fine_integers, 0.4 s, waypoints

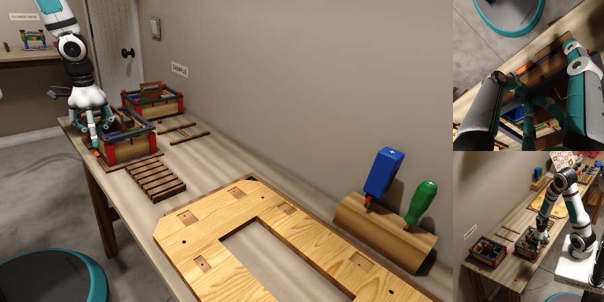R 354 -155 87, 5 -3 -100, 98 -17 6, 10, tips 0 -13 132, 89 -29 145, 7 11 131, -7 11 132, -93 -30 144. Base. Camera 19 -942 484, 68 53 -51, 64 -77 7
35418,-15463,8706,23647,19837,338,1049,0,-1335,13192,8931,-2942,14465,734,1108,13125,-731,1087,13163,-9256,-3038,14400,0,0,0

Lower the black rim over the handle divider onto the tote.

35373,-15440,7804,23786,19958,260,0,0,419,11735,8936,-2951,14459,319,-478,11927,-314,-596,11780,-9242,-3040,14408,0,0,0
